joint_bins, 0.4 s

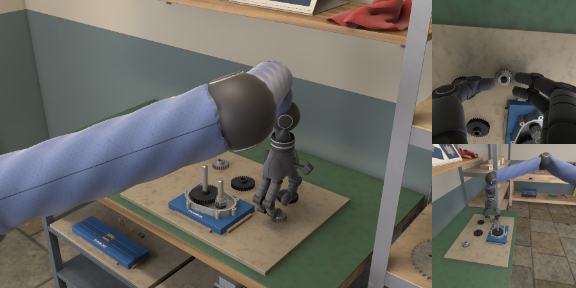R joints 124 56 -137 82 -74 20 -51, 785 -645 896, 0 0 -100, -95 30 0, 33, tips 0 -28 158, 15 28 160, -15 27 160. Torso joints 585. Base. Camera -302 -960 1659, 81 37 -45, 41 -91 -1

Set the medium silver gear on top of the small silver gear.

126 128 127 129 131 127 130 21 128 129 129 128 123 128 128 123 128 128 128 128 128
